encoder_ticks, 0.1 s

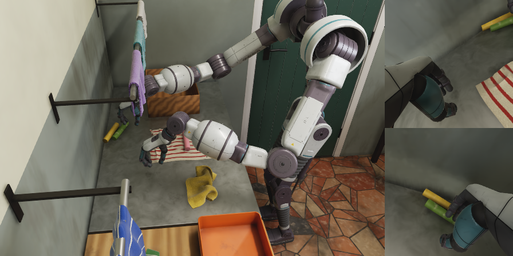R joints 54 14 -45 68 10 -76 56, 862 -97 881, -1 0 -100, 93 -36 -1, 44, tips 21 26 153, 30 90 154, 6 91 154. L joints 34 28 -28 95 20 -74 28, 735 218 877, -1 0 -100, -100 -1 1, 29, tips 21 -33 153, 30 -83 154, 6 -83 154. Torso joints 566. Base. Camera 666 1351 1913, -7 -79 -60, -100 10 -1
2666,2205,1538,2824,2157,1182,2687,44,21,26,153,30,90,154,6,91,154,2438,2363,1735,3126,2274,1208,2365,29,21,-33,153,30,-83,154,6,-83,154,566,0,0,2048

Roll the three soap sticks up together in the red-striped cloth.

2688,2188,1543,2764,2150,1209,2682,44,21,26,153,30,90,154,6,90,154,2438,2363,1735,3126,2274,1208,2365,30,22,-33,153,30,-84,155,6,-83,154,566,0,0,2048
